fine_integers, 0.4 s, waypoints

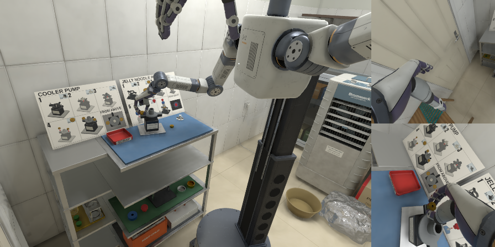R 513 -387 140, -1 -1 -100, 90 -43 0, 18, tips 17 31 124, 23 64 125, 6 63 124, -10 41 57, -22 41 52. L 441 401 646, 0 0 -100, -100 0 0, 96, tips 15 12 123, 21 -106 124, 4 -106 125, -13 -107 122, -28 -104 102. Camera 548 763 676, -22 -86 -47, -97 22 6
51251,-38703,14004,26576,16700,-191,1762,1687,3066,12366,2341,6351,12480,557,6303,12412,-977,4138,5703,-2163,4114,5201,44143,40105,64610,22207,-22210,37,9600,1503,1199,12308,2110,-10567,12423,399,-10621,12530,-1254,-10689,12155,-2815,-10437,10222

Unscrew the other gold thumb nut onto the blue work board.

51350,-38907,14017,29520,10554,-51,2298,1647,2767,12371,2299,6606,12490,558,6512,12420,-977,4138,5803,-2163,4114,5301,44223,40015,64608,22222,-22205,3,9600,1503,1199,12308,2110,-10567,12423,399,-10621,12530,-1254,-10689,12155,-2815,-10437,10222
